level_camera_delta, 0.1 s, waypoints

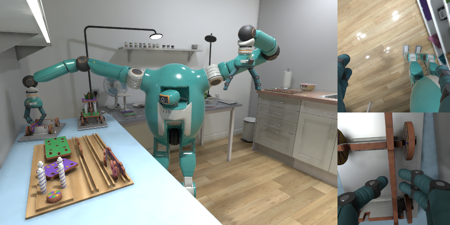R -775 342 1109, -3 100 1, -96 -3 -27, 16, tips 0 -18 146, 12 15 147, -12 15 147. L 341 115 923, 0 100 0, -100 0 3, 126, tips 0 75 145, 12 -74 147, -12 -74 147. Base. Camera 414, 0 25 97, 100 0 0

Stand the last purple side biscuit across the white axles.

R500500500500500500504t500499500i500503500m500503500 L499500500 B500500500
